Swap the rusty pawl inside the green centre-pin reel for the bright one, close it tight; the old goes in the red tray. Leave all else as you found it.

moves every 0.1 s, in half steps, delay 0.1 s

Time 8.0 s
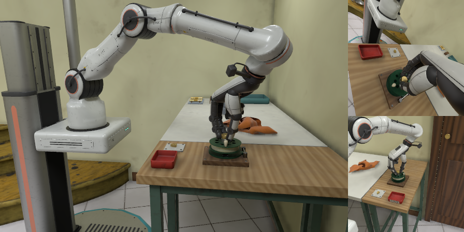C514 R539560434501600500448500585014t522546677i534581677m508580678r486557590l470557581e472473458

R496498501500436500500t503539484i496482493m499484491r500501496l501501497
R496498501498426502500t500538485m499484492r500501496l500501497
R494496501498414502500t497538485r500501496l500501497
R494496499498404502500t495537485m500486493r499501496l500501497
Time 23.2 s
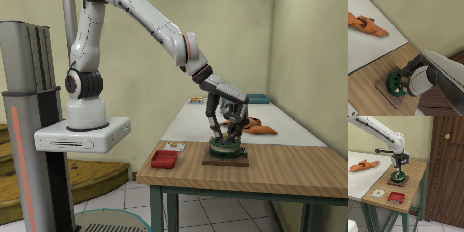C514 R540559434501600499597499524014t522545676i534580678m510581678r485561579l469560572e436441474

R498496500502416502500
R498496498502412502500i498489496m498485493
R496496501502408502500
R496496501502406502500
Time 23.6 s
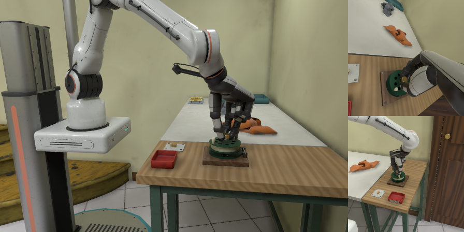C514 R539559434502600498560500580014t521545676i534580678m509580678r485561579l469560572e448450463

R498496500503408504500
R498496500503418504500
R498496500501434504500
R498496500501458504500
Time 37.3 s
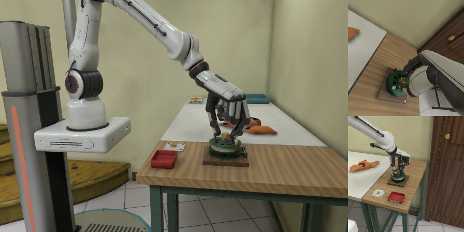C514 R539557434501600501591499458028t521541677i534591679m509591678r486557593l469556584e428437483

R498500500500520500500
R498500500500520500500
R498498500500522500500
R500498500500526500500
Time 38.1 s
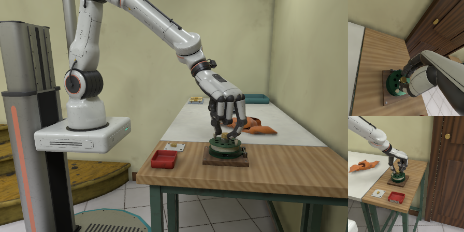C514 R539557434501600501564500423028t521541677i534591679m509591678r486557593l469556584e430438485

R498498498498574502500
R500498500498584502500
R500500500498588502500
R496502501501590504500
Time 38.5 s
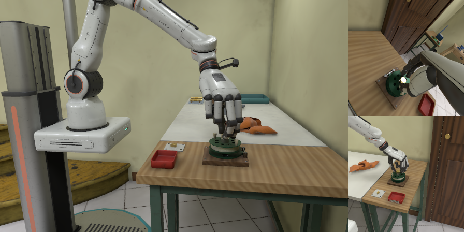C514 R539557433502600500507500400028t521541677i534591679m509591678r486557593l469556584e442441486

R496504503501590504500
R496504503503594504500
R496502503503596504500
R496502503503598504500
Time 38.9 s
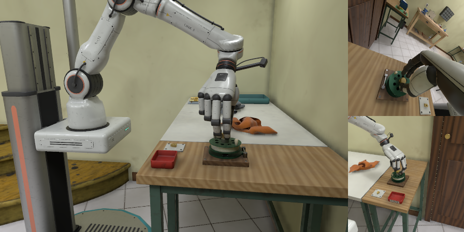C514 R539557433502600499440501420029t521541677i534591679m509591678r486557593l469556584e459452483

R496504503503598504500
R496504503504598501500
R498504502504596501500
R498502502504584501500
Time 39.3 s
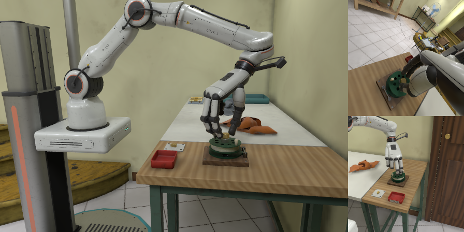C514 R538557434501600498401501483029t521541677i534591679m509592678r486557593l469556584e473466474

R499502504506566499500
R497500505506542499500
R498500502
R498502502502502500500
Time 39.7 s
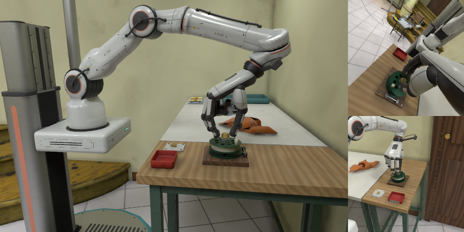C514 R538557434500600500401500516029t521541677i534591679m509591678r486557593l469556584e476472469

hold
R498498502
hold
hold
R498504500t500504500i500494500m500495500
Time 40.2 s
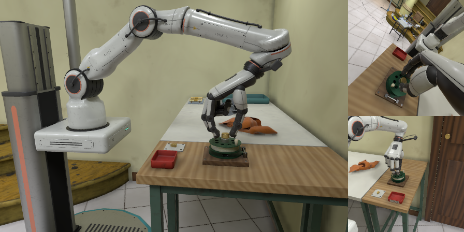C514 R538557434500600500401501516029t521541677i534591679m509591678r486557593l469556584e476472469

R498508502t500505500i500493500m500494500
R498508502t500501500i500493500m500494500
R498502500500498500500t500499500i500493500m500494500
R498500500500496500500i500493500m500494500
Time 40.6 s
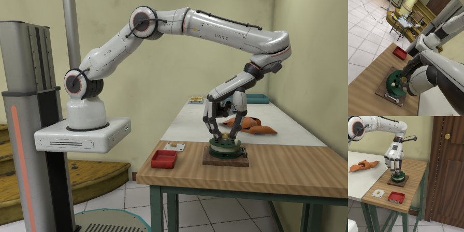C514 R538559434500600500401500515020t521542677i534583679m509585678r486557593l469556584e476472469

R498498500i500493499m500494499
R498498500500496498500t500502500i500496499m500499500
Rt501510498i499494498m499496498r500500499l501500499
R500498500500494500500t501518495i498491496m499493496r500500496l501501496
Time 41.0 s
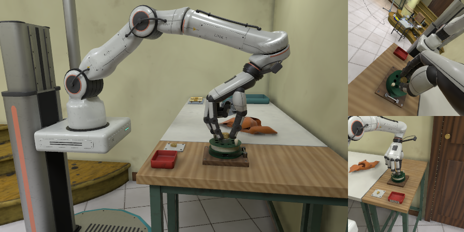C514 R538559434501600500401501513017t521542677i534580679m509581678r486557593l470556584e476471469

R500498500500488500500t502523493i497488495m499490495
R498498500500470500500r500500496l501501496
R498496500500450500500t501515496i498490497m500492497r500500496l501501497
R498496500500428500500t501516496r500500496l501501497
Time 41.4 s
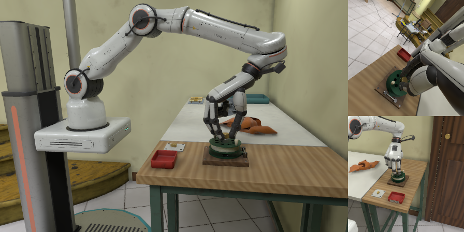C514 R538559434501600500401501490014t522544677i534579678m509580678r486557588l470557579e475468473

R498498500500410498500t501518495i497489496m500491496r500501496l500501497
R498498500498402498500t501521494i497488496m499490496r500501496l500500497
R498498500498400500500t501522493m499490495r499501496l500501497
R498498500498400500500r499501496l500501497
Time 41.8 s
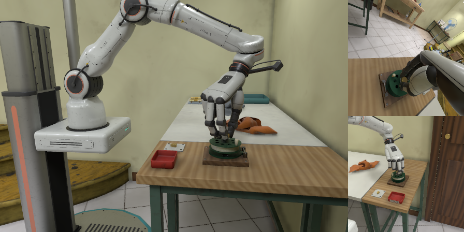C514 R539559434501600501433501426014t522544677i535578679m509580678r486558583l470558575e463455482

R498498500498404498500l500501497
R496498503500406498500
R496498503500406498500i496488495m500491496r500502498l500501499
R496498501500408498500
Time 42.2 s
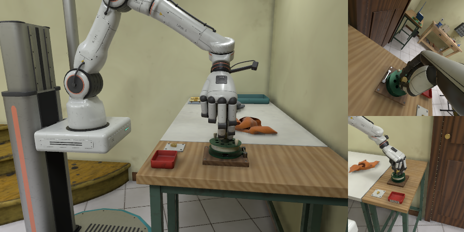C514 R539559434500600501499501400013t522545676i535579679m509580678r486559580l469559573e446443485

R496498503500412498500
R494498503499420496500
R494498503501428496500
R494498501502438498500
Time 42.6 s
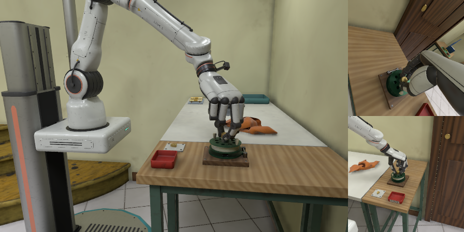C514 R540559434500600500559500419014t522545676i534580679m509581678r486560579l469560572e433438485

R496498501500450498500
R496498501500462498500
R496496501502470498500
R496496499502476498500
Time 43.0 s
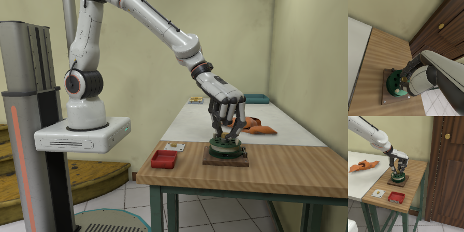C514 R540558434500600500581499442014t522545676i534580679m509581678r486560579l469560572e430438484

R496496499502478498500
R496496499502480500500
R496496499502482500500t500520494i497486495m499489495r499501500
R496496499500482500500
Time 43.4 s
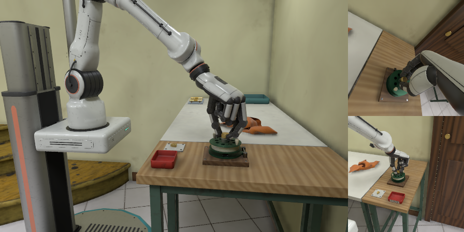C514 R540558434501600500590499456014t522545676i534580679m509581678r486560579l469560572e429438483

R496496499500482500500
R496496499502480500500
R496496499502476500500
R496498499502474500500
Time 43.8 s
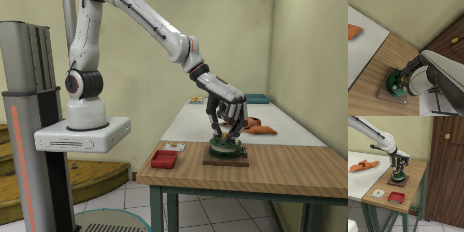C514 R540558434501600499596499471014t522545676i534580679m509581678r485561580l469560573e430438481

R496498499502470500500
R496496499500464500500
R496496499500458500500
R498496498502448500500
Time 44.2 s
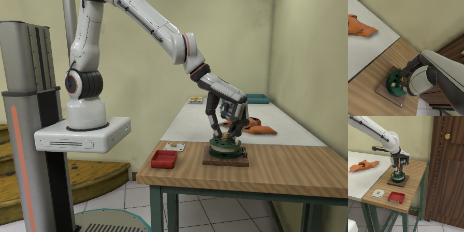C514 R539558434501600499600499498014t522546676i534580679m509581678r485561580l469560573e432439478

R498496498502438500500
R498496498502428500500
R498496498502420500500
R498498498504414501500
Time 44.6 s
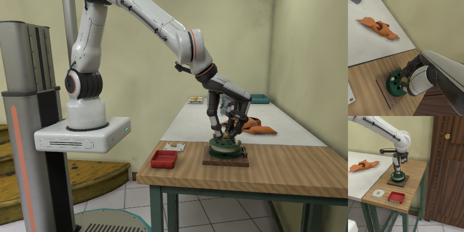C514 R539558434502600498587500550014t521545676i534579679m509581678r485561580l469560573e440444469

R498500500504412501500
R498500498502420502500
R498500498503436504500
R498496500503448504500
